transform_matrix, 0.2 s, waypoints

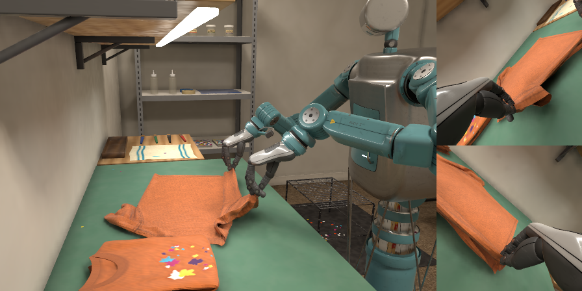R 567 -84 45, 12 0 -99, 99 -1 12, 0, tips 15 40 125, 22 51 126, 4 45 123. L 512 281 91, 11 -1 -99, -99 11 -11, 0, tips 16 -51 123, 20 -65 125, 5 -39 121. Base. Camera 628 1109 414, -1 -97 -24, -100 1 0
right matrix: 0.007 0.993 0.119 0.567 1.000 -0.008 0.003 -0.084 0.004 0.118 -0.993 0.045; gripper: 0.000; thumb: 0.015 0.040 0.125; index: 0.022 0.051 0.126; middle: 0.004 0.045 0.123
left matrix: -0.112 -0.988 0.110 0.512 -0.994 0.112 -0.008 0.281 -0.005 -0.110 -0.994 0.091; gripper: 0.000; thumb: 0.016 -0.051 0.123; index: 0.020 -0.065 0.125; middle: 0.005 -0.039 0.121
base: 0.000 0.000 0.000

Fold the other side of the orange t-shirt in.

right matrix: 0.007 0.996 0.094 0.558 1.000 -0.007 0.004 -0.083 0.004 0.094 -0.996 0.043; thumb: 0.019 0.073 0.109; index: 0.019 0.028 0.115; middle: 0.005 0.040 0.120
left matrix: -0.157 -0.984 0.083 0.486 -0.988 0.156 -0.013 0.281 0.000 -0.084 -0.996 0.080; thumb: 0.019 -0.076 0.110; index: 0.020 -0.046 0.118; middle: 0.005 -0.038 0.120
